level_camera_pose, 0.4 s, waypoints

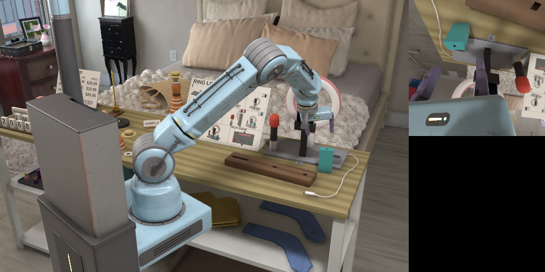R 359 657 1445, 16 97 17, -98 15 11, 71. Base. Camera 827, -1 42 91, 100 2 0
R590664611516597517402515511071 B500500500

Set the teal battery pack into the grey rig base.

R597676611509594533403500526071
